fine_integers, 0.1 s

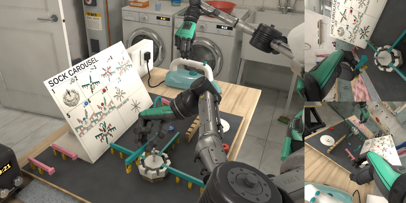R 580 -326 204, 0 1 -100, -5 100 1, 25, tips 15 27 124, 24 67 125, 6 67 126, -10 40 66, -21 39 59. L 472 240 158, 15 51 -84, -98 18 -7, 2, tips 15 -37 124, 23 -54 125, 6 -54 125, -10 -43 56, -22 -41 51. Base. Camera 184 739 648, 40 -75 -52, -88 -47 0
57999,-32643,20391,-762,31375,80,2503,1543,2706,12434,2396,6723,12509,633,6695,12562,-994,4000,6575,-2119,3898,5929,47165,24004,15818,-17097,20064,4183,227,1485,-3658,12396,2313,-5359,12549,571,-5412,12508,-999,-4313,5581,-2175,-4089,5093,0,0,0

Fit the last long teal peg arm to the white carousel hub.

58031,-32652,20339,-762,31380,68,2515,1537,2696,12435,2394,6726,12507,631,6698,12559,-1002,4012,6506,-2087,3900,5928,46828,27260,11278,-18490,18954,4745,0,1793,-6038,11408,2096,-4073,12041,520,-4309,11918,-1012,-4339,5565,-2132,-4091,5089,-3,4,-1
